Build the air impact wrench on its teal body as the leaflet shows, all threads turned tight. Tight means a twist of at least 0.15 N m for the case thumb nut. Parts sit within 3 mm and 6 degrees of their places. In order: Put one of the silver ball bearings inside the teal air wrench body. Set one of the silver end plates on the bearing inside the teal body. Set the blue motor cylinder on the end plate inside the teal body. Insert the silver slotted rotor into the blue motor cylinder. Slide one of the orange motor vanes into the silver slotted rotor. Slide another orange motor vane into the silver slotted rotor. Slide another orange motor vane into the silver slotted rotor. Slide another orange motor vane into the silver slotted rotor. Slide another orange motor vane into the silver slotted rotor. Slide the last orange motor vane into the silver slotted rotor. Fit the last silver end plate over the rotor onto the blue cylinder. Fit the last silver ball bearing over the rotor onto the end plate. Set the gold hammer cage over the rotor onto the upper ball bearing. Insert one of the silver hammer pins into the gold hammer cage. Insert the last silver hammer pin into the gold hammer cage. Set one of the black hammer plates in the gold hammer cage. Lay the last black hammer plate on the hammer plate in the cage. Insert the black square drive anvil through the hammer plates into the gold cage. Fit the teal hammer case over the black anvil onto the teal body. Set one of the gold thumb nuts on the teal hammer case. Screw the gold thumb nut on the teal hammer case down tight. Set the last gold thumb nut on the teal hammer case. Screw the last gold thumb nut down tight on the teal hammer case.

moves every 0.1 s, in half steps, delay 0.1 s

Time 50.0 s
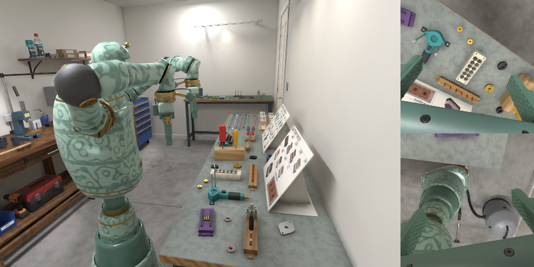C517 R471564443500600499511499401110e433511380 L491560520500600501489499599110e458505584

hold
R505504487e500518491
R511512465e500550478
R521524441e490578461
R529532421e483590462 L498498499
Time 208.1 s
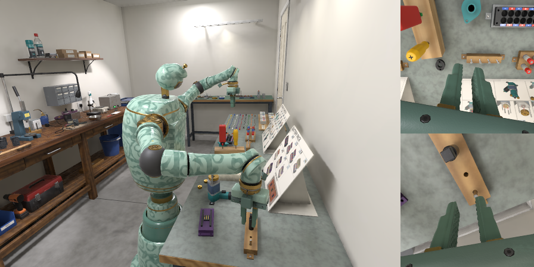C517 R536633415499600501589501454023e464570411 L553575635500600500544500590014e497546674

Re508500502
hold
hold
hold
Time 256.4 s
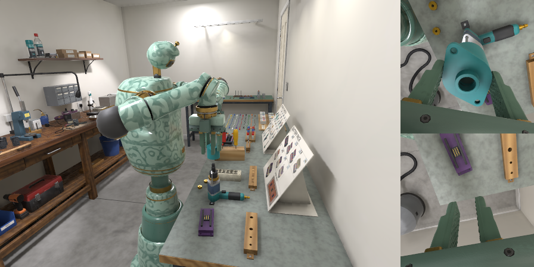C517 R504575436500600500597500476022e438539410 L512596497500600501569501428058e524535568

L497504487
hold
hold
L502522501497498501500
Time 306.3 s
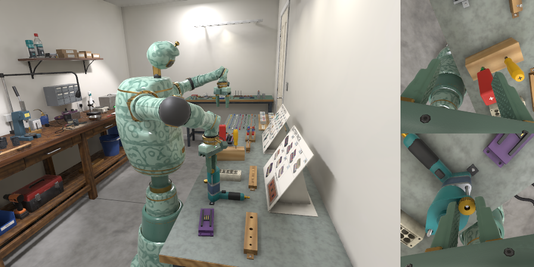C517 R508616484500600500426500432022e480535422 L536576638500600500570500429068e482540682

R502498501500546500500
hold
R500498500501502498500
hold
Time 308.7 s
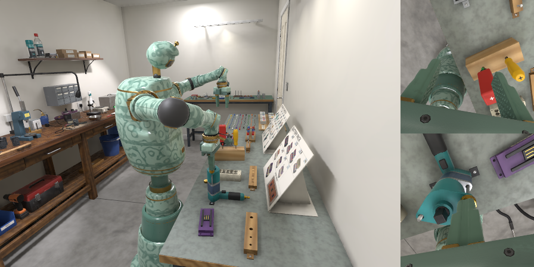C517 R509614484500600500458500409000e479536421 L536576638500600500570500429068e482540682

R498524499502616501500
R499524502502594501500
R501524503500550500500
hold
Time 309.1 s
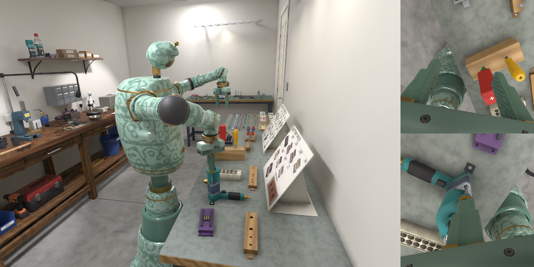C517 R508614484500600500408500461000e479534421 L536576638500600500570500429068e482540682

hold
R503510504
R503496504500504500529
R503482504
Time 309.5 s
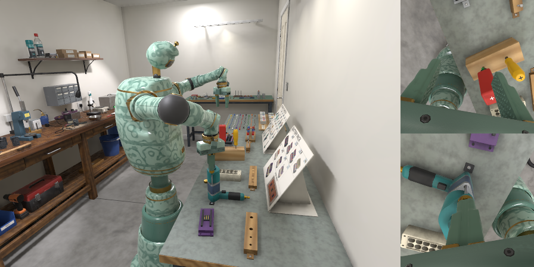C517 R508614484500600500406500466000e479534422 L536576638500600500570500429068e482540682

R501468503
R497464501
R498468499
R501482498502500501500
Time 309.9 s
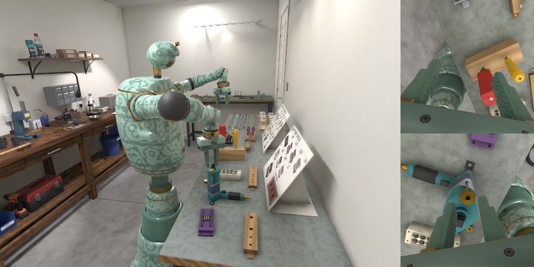C517 R508609485500600500405500467029e479531422 L536576638500600499571500429068e482540682

hold
R500500500500500500500
hold
R498500504500498500503
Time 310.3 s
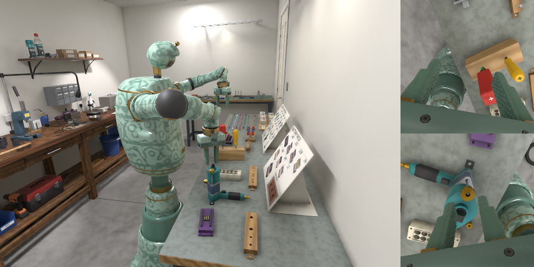C517 R509607484500600501405500467029e478530421 L536576638500600500570500429068e482540682

R495498522500486500500
R493496544500474500500
R493496557500466500500
R493498562500464500503
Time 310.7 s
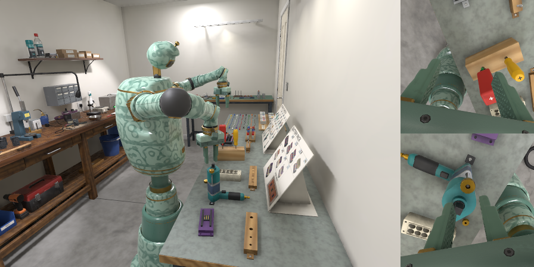C517 R508606489500600501409500458032e482529424 L536576638500600500570500429068e482540682

R491504563500462500500
R490512560500462500500
R493522557500462500500
R493532553500464500504
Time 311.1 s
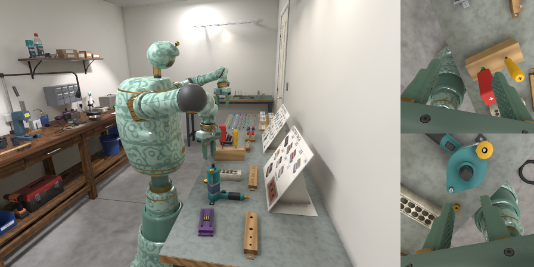C517 R506607502500600500424500435035e494528434 L536576638500600500570500429068e482540682

R493538548500464500500
R495542545501464498500
R494546542501462498500
R494548542500462500500
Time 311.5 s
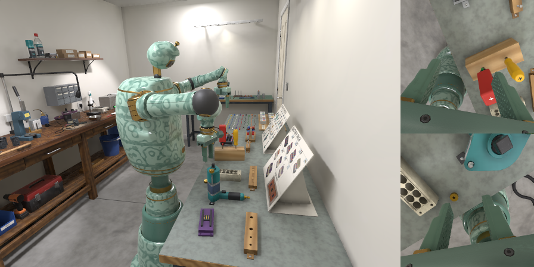C517 R505615513500600500445499417039e504535445 L536576638500600500570500429068e482540682

R495548540500464500500
R493548539500464500500
R493550535500462500500
R496552529500464500500
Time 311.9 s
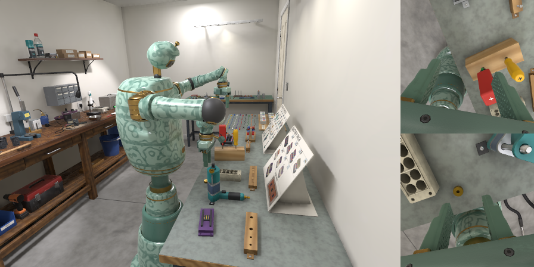C517 R504626522500600499470499405039e510544455 L536576638500600500570500429068e482540682

R496554521502464501500
R496558512503464499500
R498558504501466498500
R500552500500468500500
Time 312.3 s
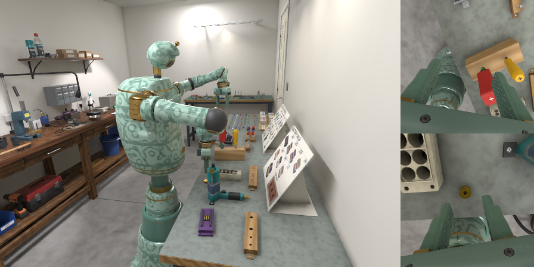C517 R503638527500600500497500400039e511555460 L536576638500600500570500429068e482540682

R500530500500480500500
R498510499
hold
hold
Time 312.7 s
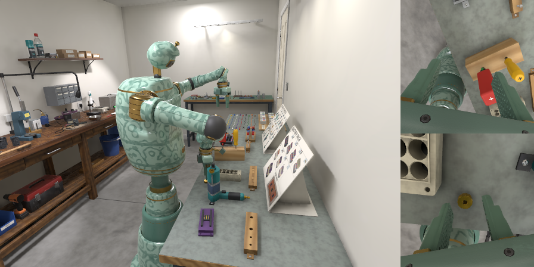C517 R503645527500600500513500401039e511560461 L536576638500600500570500429068e482540682

hold
R496514503
R492528507
R493532505
R496528503
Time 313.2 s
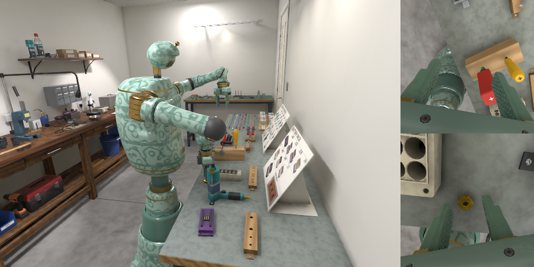C517 R502648528500600500512500401039e511563462 L536576638500600500570500429068e482540682

R497516501
hold
hold
R500500500500500500461
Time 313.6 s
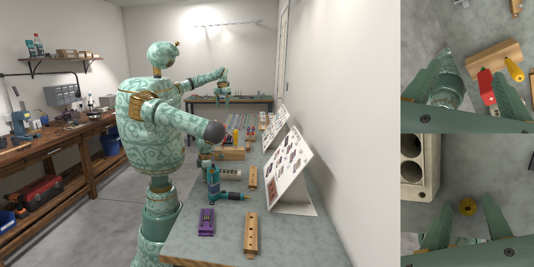C517 R502652529500600500512500401039e510565463 L536576638500600500570500429068e482540682

hold
R498500499
hold
R498498499
R500488500
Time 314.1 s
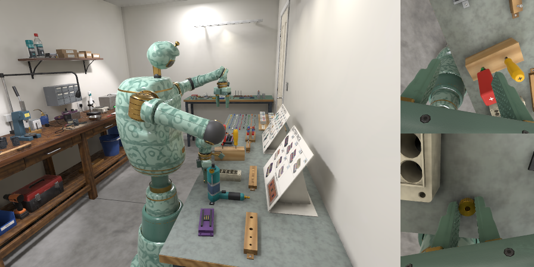C517 R502652529500600500512500401021e510566463 L536576638500600500570500429068e482540682

R500476500
R500470500
R500470500
R500482500
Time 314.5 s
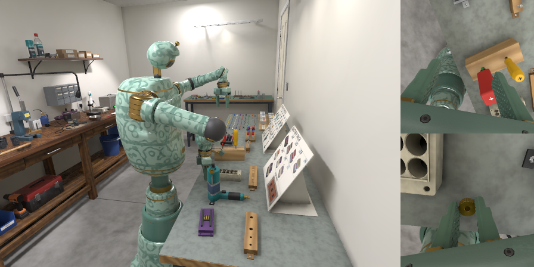C517 R502647528500600500512500401021e511563462 L536576638500600500570500429068e482540682

hold
hold
R499472502500488500500
R500444500500476500500
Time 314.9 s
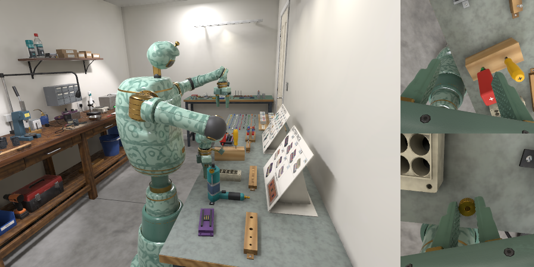C517 R502645528500600500513500401021e511561462 L536576638500600500570500429068e482540682

R502428496500468500500
R503424490500464500500
R508424479499462502500
R513430466499462502500
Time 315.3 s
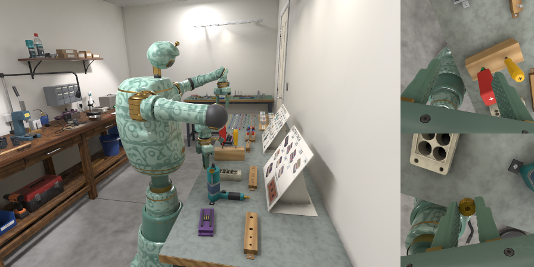C517 R503630527500600500537500407021e512550460 L536576638500600500570500429068e482540682

R518436455499462502500e475458444
R522438448500462500500
R521440446500462500500
R521446446500462500500
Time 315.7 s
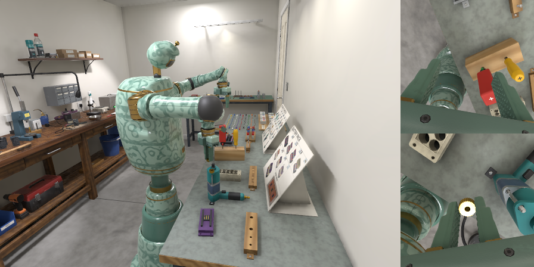C517 R507616517500600500562500421021e507540449 L536576638500600499570500429068e482540682

R523456442499460502500
R523474442497462501500
R519502454498464499500
R512524468498468499500
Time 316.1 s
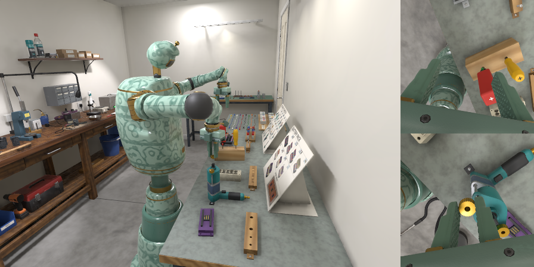C517 R512608505500600500581500442021e497535436 L536576638500600499570500429068e482540682

R505520485500480500500
hold
R500500500
R498500499498500499500
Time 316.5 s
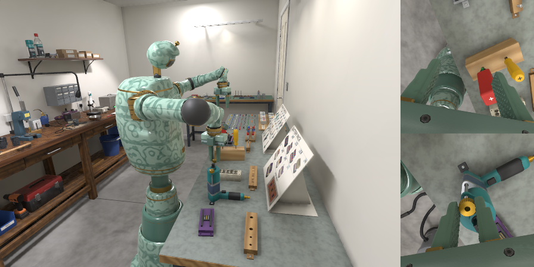C517 R513612502500600500588500452021e495539433 L536576638500600500570500429068e482540682

hold
hold
R499506502
R498512504
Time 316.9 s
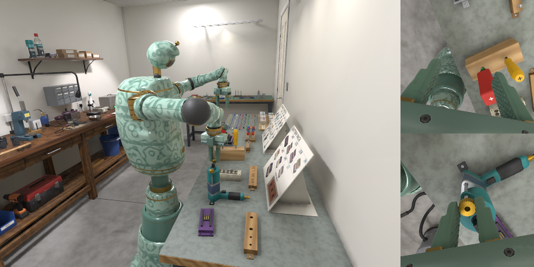C517 R513612502500600500588500452021e495539433 L536576638500600500570500429068e482540682

R498516504
R499514502
R500508500
hold
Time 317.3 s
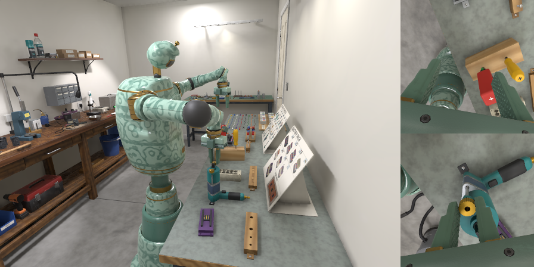C517 R513615503500600500588500452021e496541434 L536576638500600500570500429068e482540682

hold
hold
R498502499502546501500
R500502500503594499500
R500502500500612500500
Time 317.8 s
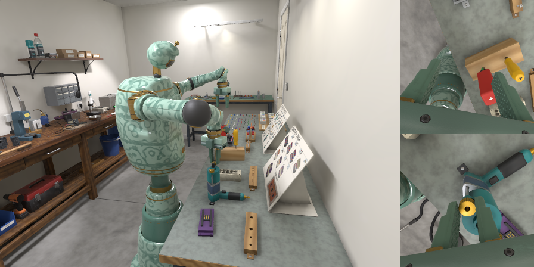C517 R513615503500600500575500434021e496540434 L536576638500600500570500429068e482540682

R497502501500616500500
R497502501500614500500
R497502501500614500500
R499502502503614499500
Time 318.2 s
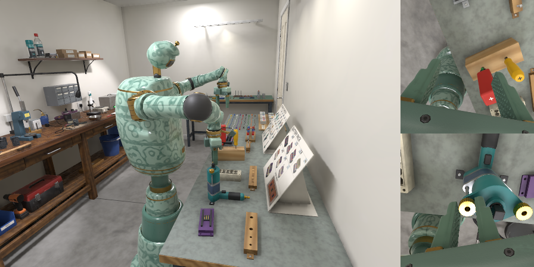C517 R513615502500600500501500400021e496536435 L536576638500600500570500429068e482540682

R499502502503614499500
R498502504500616500500e505486507
R498502504500608500510
R498502504502568501508
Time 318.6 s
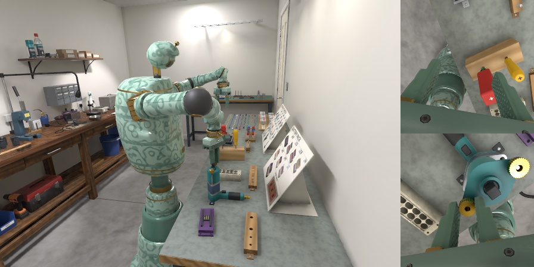C517 R513615502500600499427499432021e497532437 L536576638500600500570500429068e482540682

R498502504503526499500
hold
R498498499500498500500
R500494500500484500500
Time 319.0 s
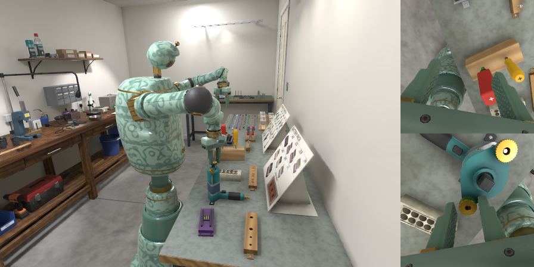C517 R512615503500600500415500448029e497531437 L536576638500600500570500429068e482540682

R500492500500466500500
R498496499500434500500
R498500499500408500500
R501500498500394500500
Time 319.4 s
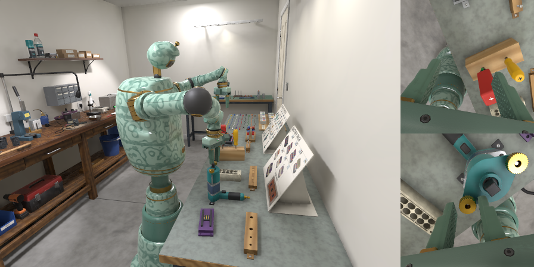C517 R512614502500600500438500421029e497532436 L536576638500600500570500429068e482540682

R500500500500390500500
R500498500500390500500
R498500499498392499500
R498500499498392499500
